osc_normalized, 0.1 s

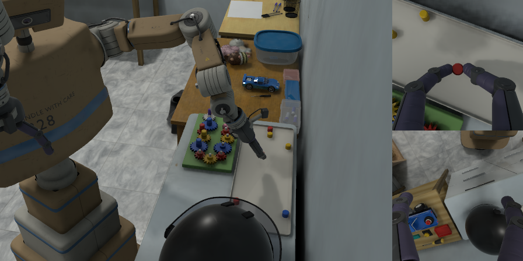R 344 -277 357, 0 0 -100, 0 100 0, 126, tips 0 -74 146, 0 74 147. L 546 345 63, 38 38 -84, 72 -69 1, 13, tips 0 15 146, 0 -14 146. Base. Camera 921 -544 856, -45 66 -60, 83 56 0

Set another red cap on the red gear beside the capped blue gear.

[0.000, 0.000, 0.000, 0.000, 0.000, 0.000, -1.00, 0.000, 0.000, 0.000, 0.000, 0.000, 0.000, -0.146, -0.064, 0.014, 0.006, 0.010, 0.051, 1.00, 0.000, 0.000, 0.000, 0.000, 0.000, 0.000, 0.000, 0.000, 0.000]
